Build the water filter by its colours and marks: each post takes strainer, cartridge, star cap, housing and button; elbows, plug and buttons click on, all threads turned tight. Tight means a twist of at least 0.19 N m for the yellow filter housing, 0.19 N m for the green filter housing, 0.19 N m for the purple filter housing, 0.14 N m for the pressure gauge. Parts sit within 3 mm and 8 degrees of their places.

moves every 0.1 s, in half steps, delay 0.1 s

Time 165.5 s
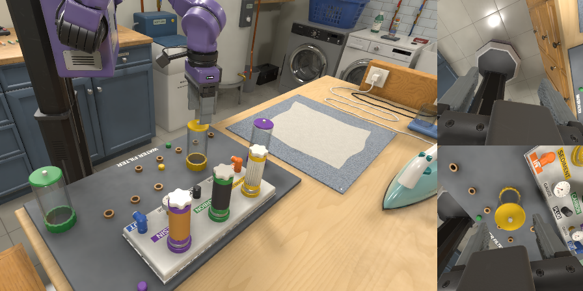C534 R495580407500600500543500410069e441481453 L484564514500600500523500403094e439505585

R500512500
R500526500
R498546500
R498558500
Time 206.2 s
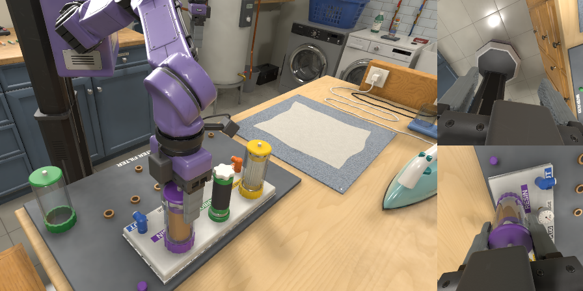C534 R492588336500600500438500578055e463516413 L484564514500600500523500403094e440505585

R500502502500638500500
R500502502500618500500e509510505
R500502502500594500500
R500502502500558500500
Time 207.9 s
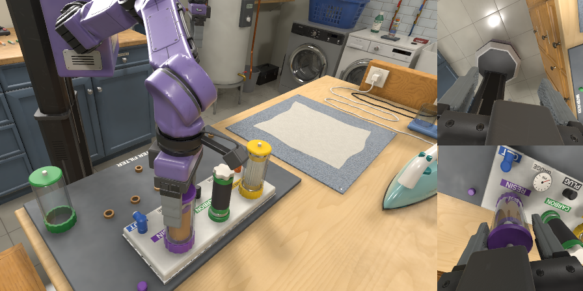C534 R492588336500600500515500599066e464518414 L484564514500600500523500403094e440505585

R498498500500372500500
R498500500500360500500
R500500500500356500500e493492495
R500500500500354500500
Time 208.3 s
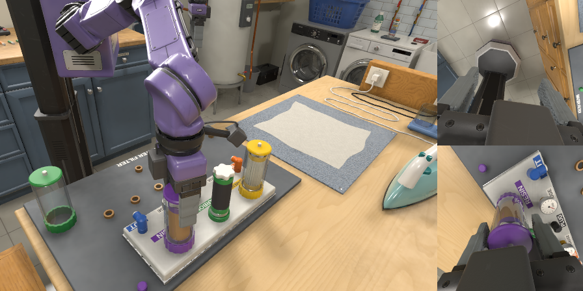C534 R492588336500600500446500584066e463516413 L484564514500600500523500403094e439505585

R500500500500352500500
R500500500500354500500
R498500500500354500500e489492493
R498500500500354500500
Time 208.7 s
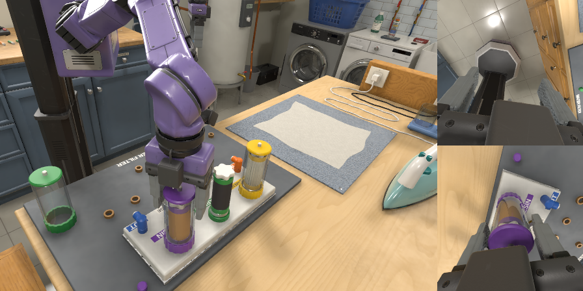C534 R492588336500600500401500516066e461515412 L484564514500600500523500403094e440505585

R498498500500354500500
R500498502500354500500
R500498502500354500500e487490492
R500500500500354500500
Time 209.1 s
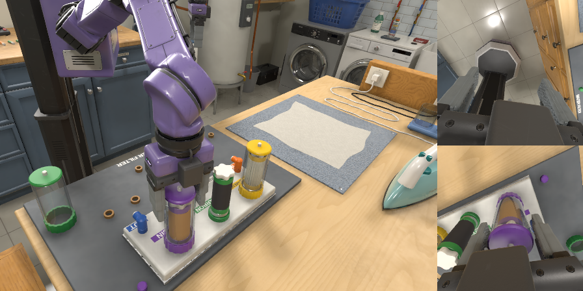C534 R492588336500600500422500437066e459513410 L484564514500600500523500403094e440505585

R500500500500354500500
R500500500500354500500
R500500500500354500500e482490488
R500498500500352500500
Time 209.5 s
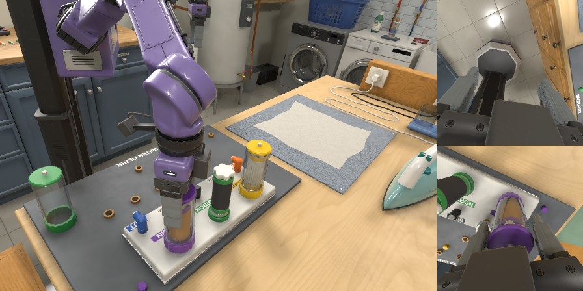C534 R492588336500600500495500400066e456511408 L484564514500600500523500403094e440505585

R500498500500354500500
R500500500500354500500
R500500500500366500500
R500500500500388500500e483496490
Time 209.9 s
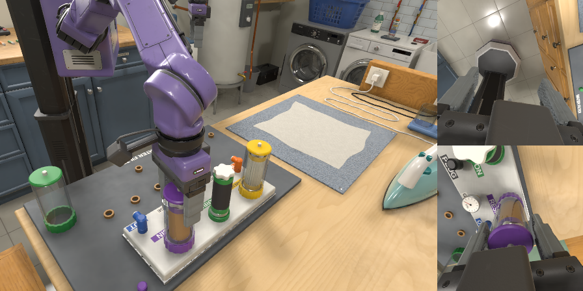C534 R492588336500600501571501429066e452510406 L484564514500600500523500403094e440505585

R500498500500422498500
R500498502500456498500
R500498502500482500483
hold
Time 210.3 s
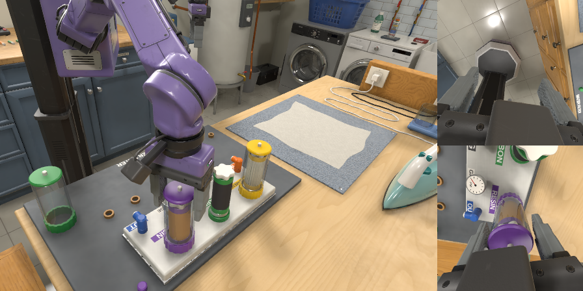C534 R492588336500600501594500466066e450509404 L484564514500600500523500403094e440505585

hold
hold
R500500500500514500500
R500500500500538500492
R500500500500572500500
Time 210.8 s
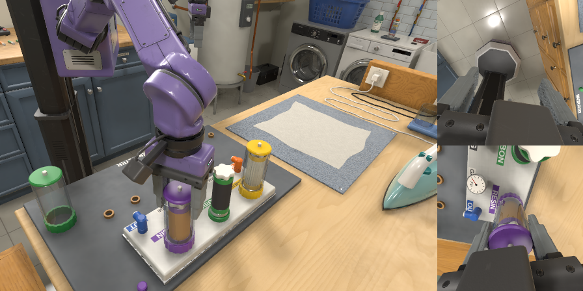C534 R492588336500600500594500465055e450509404 L484564514500600500523500403094e440505585

R500500500500606500500
R500500500500630500500
R500500500500642500500e529510519
R498500500500644500500
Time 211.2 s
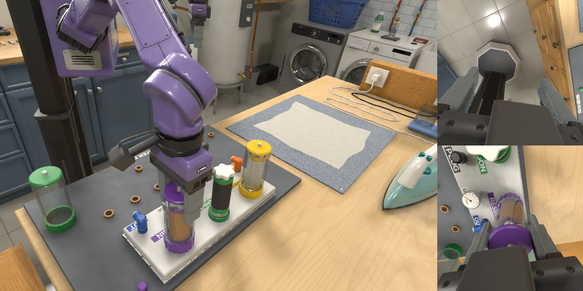C534 R492588336500600500564500424055e452510406 L484564514500600500523500403094e440505585

R498500500500646502500
R498500500500646502500
R498500500500646502500
R498500502500646502500e522514513
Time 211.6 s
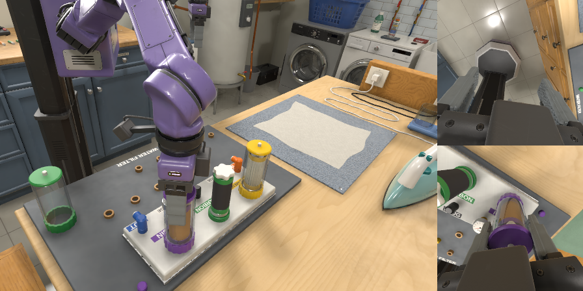C534 R492588336501600500486500401055e456511409 L484564514500600500523500403094e440505585

R498500502500646502500
R498500502500646502500
R498500502502646500500
R498500502502646500500e517516508
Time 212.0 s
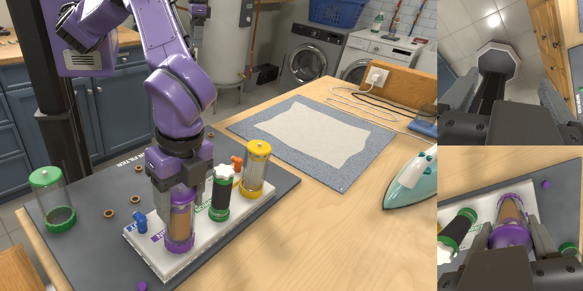C534 R492589336500600500417500444055e459513411 L484564514500600500523500403094e440505585

R498500502502646500500
R500500502502646500500
R500500502502646500500
R500500502500646500500
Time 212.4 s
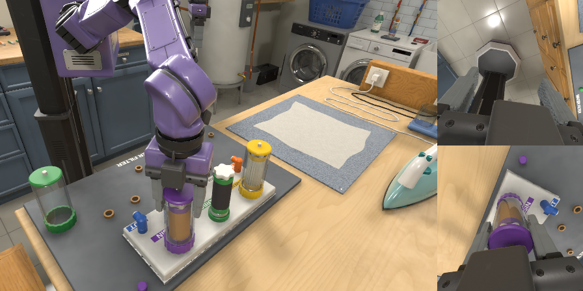C534 R492589336500600500403500524055e462515412 L484564514500600500523500403094e440505585

R500500502500646500500e511512507
R500500502500648500500
R500500502500648500500
R500500502500634500500
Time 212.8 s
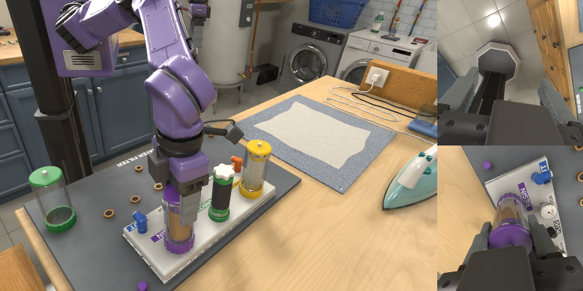C534 R492589336500600500453500588055e463517413 L484564514500600500523500403094e440505585

R500500502500612500500e508508503
R500500502500578500500
R500500502500544500500
hold
